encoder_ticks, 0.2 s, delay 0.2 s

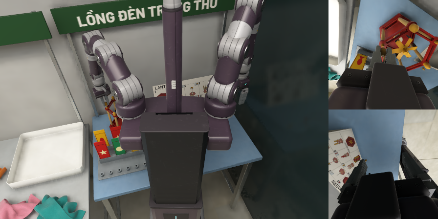R joints 32 15 13 141 1 11 35, 260 -310 379, 0 0 -100, -93 -38 0, 94. L joints 37 52 26 80 1 22 -7, 397 439 214, 0 -1 -100, 50 -86 0, 16. Torso joints 961. Base. Camera -637 -10 1140, 72 6 -69, 4 -100 -5
2408,2220,2194,3652,2056,2173,2451,94,2467,2645,2349,2955,2056,2293,1966,16,961,0,0,2048

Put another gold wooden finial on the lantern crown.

2408,2221,2194,3651,2055,2174,2452,94,2467,2650,2348,2950,2057,2294,1966,0,961,0,0,2048
